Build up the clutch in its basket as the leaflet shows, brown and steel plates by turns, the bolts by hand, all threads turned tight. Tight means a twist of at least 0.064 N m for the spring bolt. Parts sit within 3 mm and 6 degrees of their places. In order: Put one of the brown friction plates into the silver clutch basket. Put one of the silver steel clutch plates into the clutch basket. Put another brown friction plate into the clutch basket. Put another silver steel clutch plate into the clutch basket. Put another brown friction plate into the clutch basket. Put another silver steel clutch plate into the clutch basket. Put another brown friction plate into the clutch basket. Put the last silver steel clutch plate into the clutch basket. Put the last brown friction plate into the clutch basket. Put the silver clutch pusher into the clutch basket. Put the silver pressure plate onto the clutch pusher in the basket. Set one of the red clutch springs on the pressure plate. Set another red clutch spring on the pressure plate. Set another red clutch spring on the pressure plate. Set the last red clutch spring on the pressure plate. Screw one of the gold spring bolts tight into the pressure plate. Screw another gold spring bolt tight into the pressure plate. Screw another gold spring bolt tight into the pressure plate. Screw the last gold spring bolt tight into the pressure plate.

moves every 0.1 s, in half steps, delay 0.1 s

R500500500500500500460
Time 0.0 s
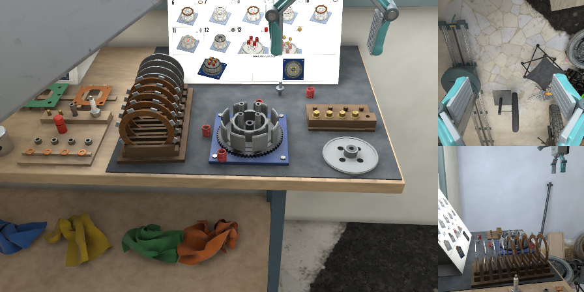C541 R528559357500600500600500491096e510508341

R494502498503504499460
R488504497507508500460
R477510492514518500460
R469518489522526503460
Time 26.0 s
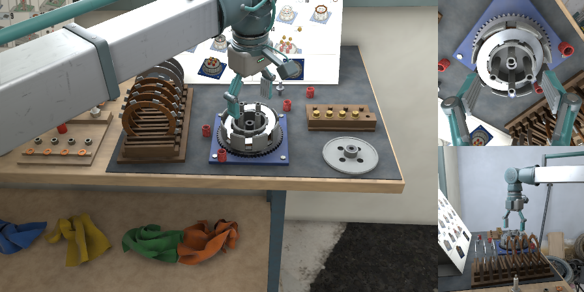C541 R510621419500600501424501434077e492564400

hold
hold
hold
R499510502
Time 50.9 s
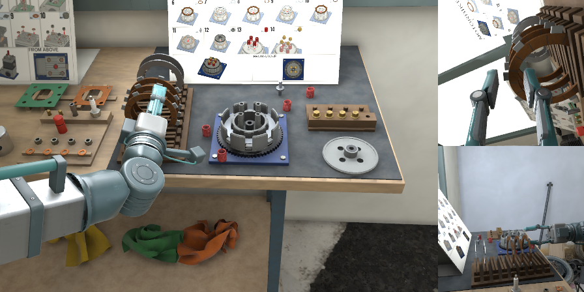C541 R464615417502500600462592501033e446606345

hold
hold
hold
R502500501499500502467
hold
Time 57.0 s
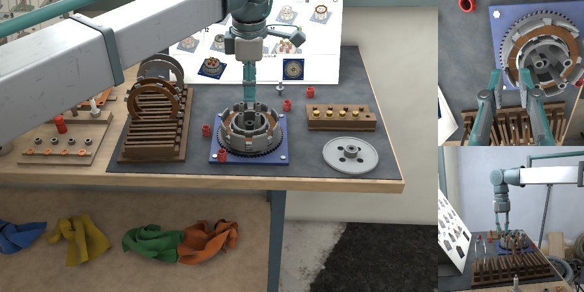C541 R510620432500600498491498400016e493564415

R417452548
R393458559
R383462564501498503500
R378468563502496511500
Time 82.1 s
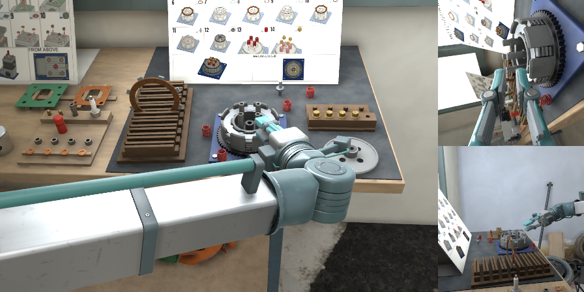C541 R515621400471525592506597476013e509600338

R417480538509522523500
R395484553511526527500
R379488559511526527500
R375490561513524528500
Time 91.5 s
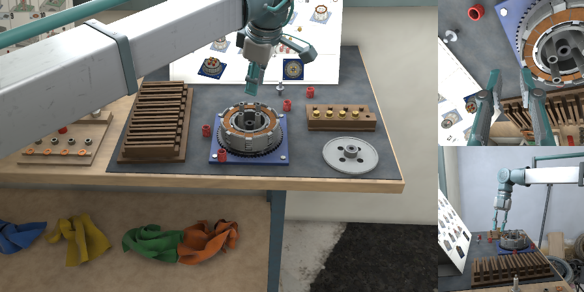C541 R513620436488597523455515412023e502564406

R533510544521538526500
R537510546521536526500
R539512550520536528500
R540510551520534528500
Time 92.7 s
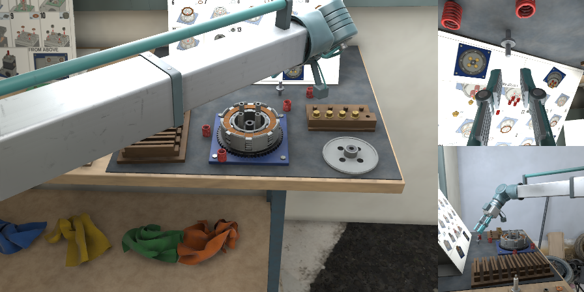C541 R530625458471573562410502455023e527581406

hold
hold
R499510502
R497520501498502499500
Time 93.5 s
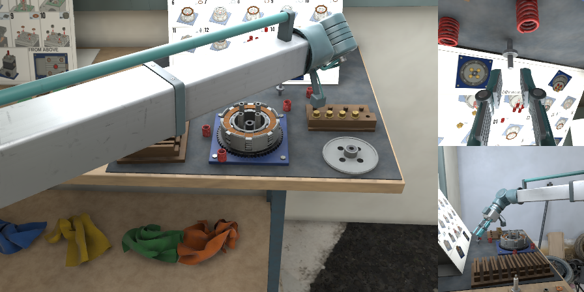C541 R530630458471571564409500458023e528586406

hold
hold
R500502500500500500477
hold
hold
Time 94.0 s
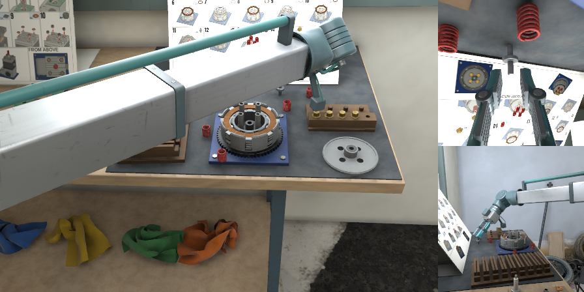C541 R530631458471571564409500458023e528588406

hold
hold
hold
hold
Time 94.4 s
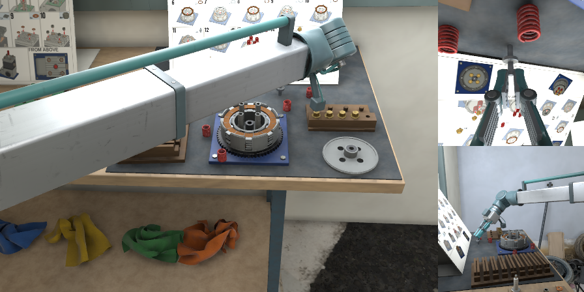C541 R530631458471571564409500458006e528588406

hold
R496474495
R489450488
R475426466500506500500
R460420445500514500500
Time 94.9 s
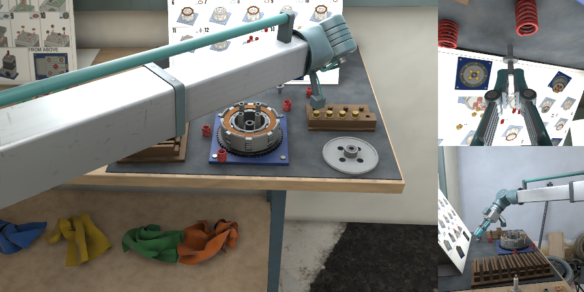C541 R530628458471571564409500458006e527585406

R450418423498526499500
R447420410498534499500
R447420400498538499500
R447428395500540500500
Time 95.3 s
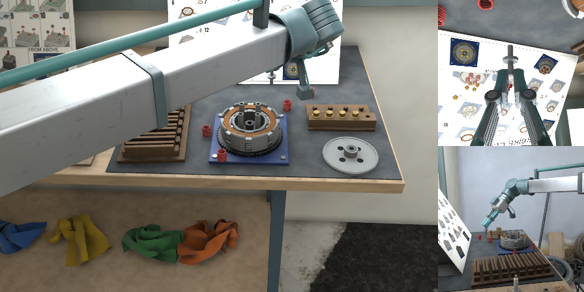C541 R522615447479572566405500469006e515573394

R450438392500542500500
R451458393502542501500
R458492405503538499500
R467528423504534501500
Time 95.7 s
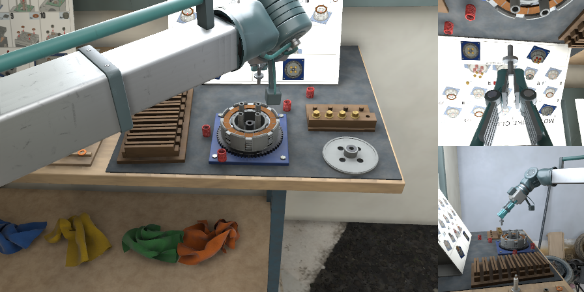C541 R514604429495572569400500492006e497563375

R480558451503522499500
R490566472
R496550488500504500500
hold
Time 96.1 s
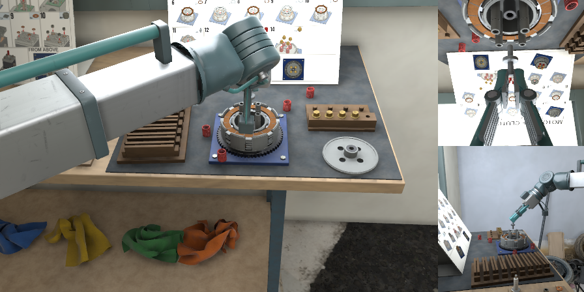C541 R510611419505570571400500507006e487570364

hold
hold
hold
R499510502497500501500
R501520503
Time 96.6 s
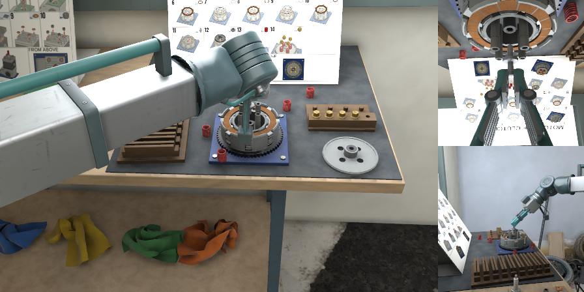C541 R509614418506570571400500508006e486572363

R501528503497500501500
R502530501497500501500
R500526500
R500524500
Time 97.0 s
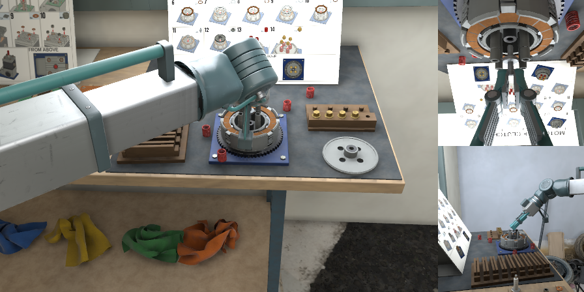C541 R510618419505572570400500508006e486575364

R500520500
R500514500500500500510
R500508500500500500508
hold
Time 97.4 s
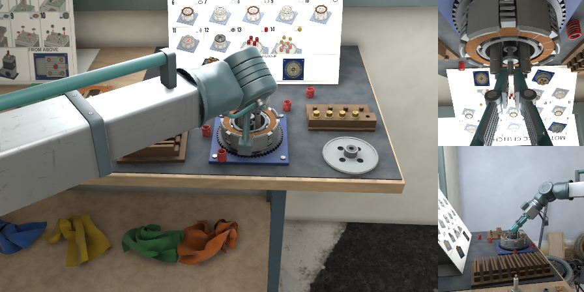C541 R509622419505572569400500508006e487578364

hold
hold
hold
hold
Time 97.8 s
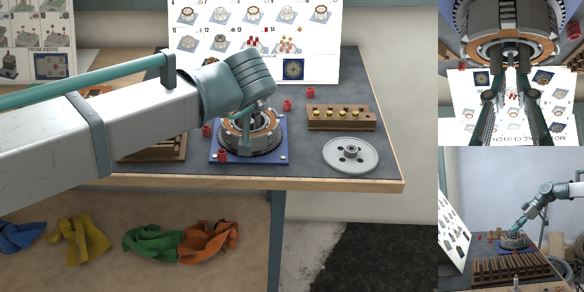C541 R509622419505572569400500508014e487578364

hold
R501482503
R502464501
R511458498493500500500
R522468493484500502524
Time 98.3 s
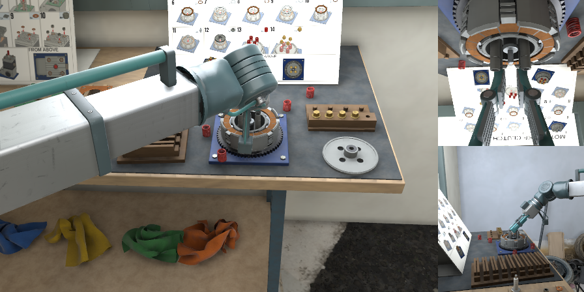C541 R510619419505572569400500508014e487576365

R545484487472500503500
R568498481463502504500
R593510473458502506500
R610518468456502504500
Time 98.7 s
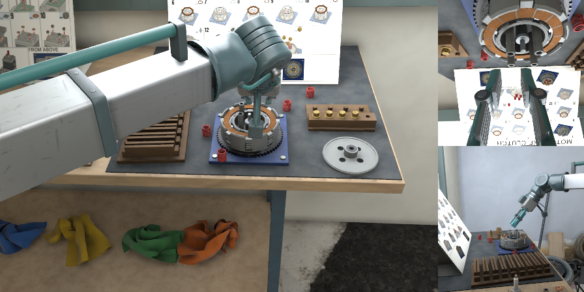C541 R515616417505580560400500508031e493569368

R620528465456502504500
R624534462456502504500
R625538461456502504500
R619542462455502503500
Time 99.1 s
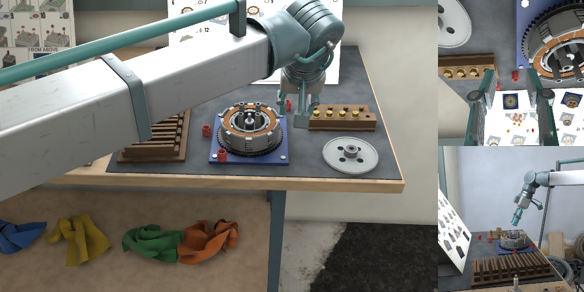C541 R534619411503592538400499509038e512566375

R608544464455502503500
R593544468455502503500
R573542474462502503500
R550538483470500502500
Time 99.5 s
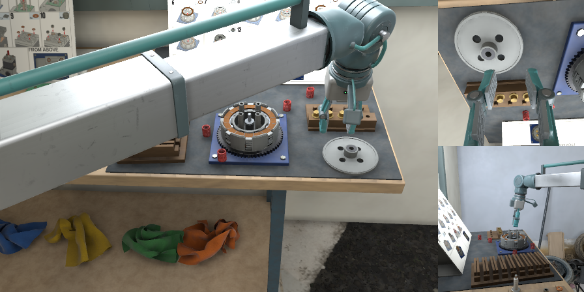C541 R553626405501599514401499511038e531569384

R527526489483500501500
hold
hold
R500500500498500499500
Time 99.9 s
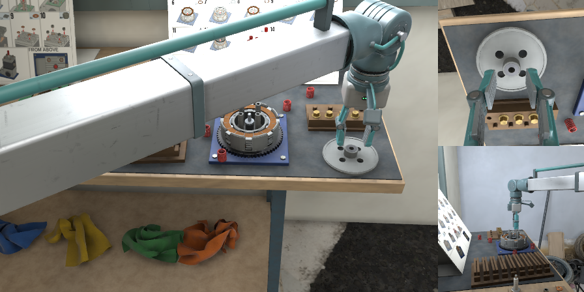C541 R559631403500600501401500511038e539573389

hold
hold
hold
R498510499
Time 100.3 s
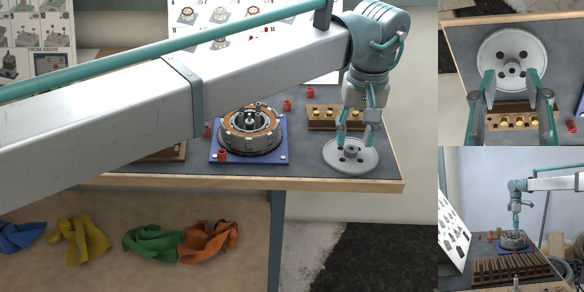C541 R559631403500600500401500511038e538573389

R498520499
R498528499
R498528499
R498522499
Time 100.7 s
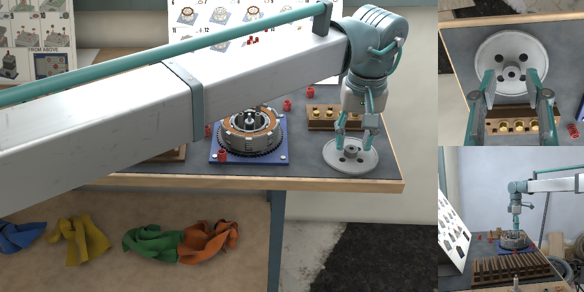C541 R559634403500600500401500511038e538575389

R498516499
R500508500
hold
hold
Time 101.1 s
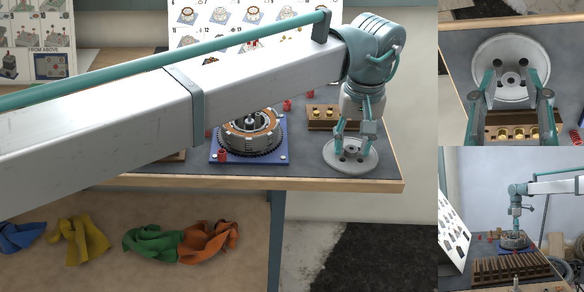C541 R559637403500600500401500511038e538578389

R500500500500502500462
hold
hold
hold
hold
